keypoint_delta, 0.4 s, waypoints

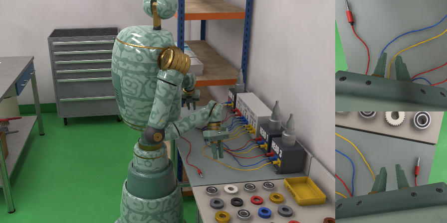R 223 832 1437, 10 92 -38, -86 -11 -50, 22. L 139 829 2005, 14 93 34, 97 -7 -22, 22. Base. Camera 908, 0 39 92, 100 0 0

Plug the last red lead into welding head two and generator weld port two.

R420532500493498485482506515 L428534592446504521445496487 B500500500
